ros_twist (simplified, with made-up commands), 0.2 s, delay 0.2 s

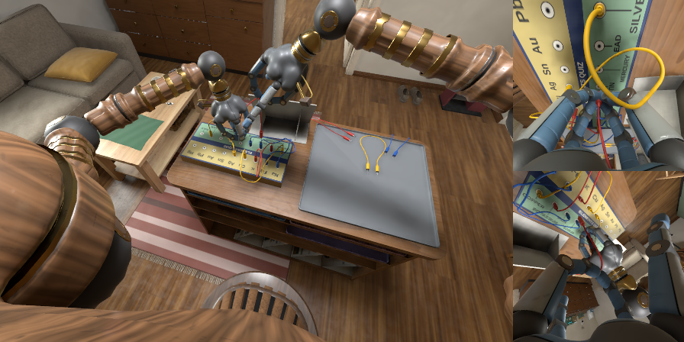R 637 190 295, 0 56 -83, -1 83 56, 0, tips 0 -9 165, 124 0 174, 0 6 166, -116 0 177. L 645 275 86, -1 -24 -97, 70 69 -18, 5, tips 0 12 178, 11 0 179, 1 -13 178, -15 0 178. Base. Camera 105 24 723, 52 17 -83, 31 -95 0

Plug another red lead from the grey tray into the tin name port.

right_twist: {linear: {x: 0.000, y: 0.000, z: 0.000}, angular: {x: 0.00, y: 0.00, z: 0.00}}
right_gripper: {position: 0.000}
right_thumb: {thumb_x: 0.000, thumb_y: 0.000, thumb_z: 0.000}
right_index: {index_x: 0.000, index_y: 0.000, index_z: 0.000}
right_middle: {middle_x: 0.000, middle_y: 0.000, middle_z: 0.000}
right_ring: {ring_x: 0.000, ring_y: 0.000, ring_z: 0.000}
left_twist: {linear: {x: 0.002, y: -0.001, z: -0.003}, angular: {x: 0.00, y: 0.00, z: 0.00}}
left_gripper: {position: 0.000}
left_thumb: {thumb_x: 0.000, thumb_y: 0.000, thumb_z: 0.000}
left_index: {index_x: 0.000, index_y: 0.000, index_z: 0.000}
left_middle: {middle_x: 0.000, middle_y: 0.000, middle_z: 0.000}
left_ring: {ring_x: 0.000, ring_y: 0.000, ring_z: 0.000}
cmd_vel: {linear: {x: 0.000, y: 0.000}, angular: {z: 0.00}}
